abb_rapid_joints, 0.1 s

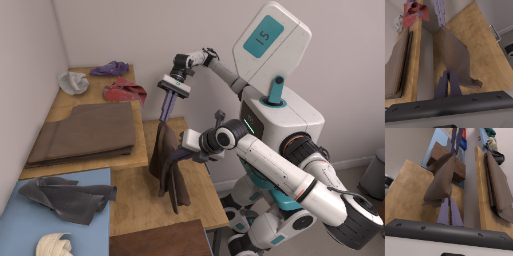R joints 125 56 -99 114 -64 53 -45, 477 -88 1058, 39 62 -68, 85 4 53, 5. L joints 131 66 -103 118 -66 57 -44, 464 148 1057, 45 -57 -69, -85 -4 -53, 7. Torso joints 239. Base. Camera 546 756 1575, -18 -81 -55, -98 20 3
T_ROB_R: MoveAbsJ [125.3,56.4,-99.4,113.7,-64.5,53.1,-45.2], vmax, fine, tool0;
T_ROB_R: g_MoveTo 5.3;
T_ROB_L: MoveAbsJ [130.8,66.2,-102.6,118.4,-65.6,57.4,-44.1], vmax, fine, tool0;
T_ROB_L: g_MoveTo 7.5;
Set_torso [239.0];
Set_base [0.0,0.0,0.0];

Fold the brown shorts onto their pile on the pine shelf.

T_ROB_R: MoveAbsJ [125.0,56.8,-99.9,114.5,-65.1,52.3,-45.1], vmax, fine, tool0;
T_ROB_R: g_MoveTo 4.6;
T_ROB_L: MoveAbsJ [130.4,66.6,-103.0,119.1,-66.4,56.6,-43.9], vmax, fine, tool0;
T_ROB_L: g_MoveTo 4.1;
Set_torso [264.1];
Set_base [0.0,-0.1,0.0];
